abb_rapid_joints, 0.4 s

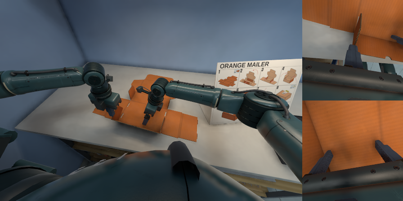R joints 74 3 -95 76 79 -66 -11, 447 105 17, 2 26 -97, 100 -9 0, 109. L joints 79 65 -89 124 81 -85 54, 362 255 93, 0 0 -100, -9 -100 0, 0. Torso joints 432. Base. Camera 103 15 509, 66 14 -74, 21 -98 0
T_ROB_R: MoveAbsJ [73.9,3.4,-94.8,76.3,78.6,-66.1,-11.1], vmax, fine, tool0;
T_ROB_R: g_MoveTo 109.4;
T_ROB_L: MoveAbsJ [79.0,65.4,-89.2,124.2,81.3,-84.9,53.8], vmax, fine, tool0;
T_ROB_L: g_MoveTo 0.0;
Set_torso [431.9];
Set_base [0.0,0.0,0.0];

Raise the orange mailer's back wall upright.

T_ROB_R: MoveAbsJ [72.4,2.7,-95.9,74.9,78.0,-65.1,-11.9], vmax, fine, tool0;
T_ROB_R: g_MoveTo 109.7;
T_ROB_L: MoveAbsJ [78.2,59.8,-88.7,114.2,81.1,-84.0,49.5], vmax, fine, tool0;
T_ROB_L: g_MoveTo 0.2;
Set_torso [430.2];
Set_base [0.0,-0.1,0.0];
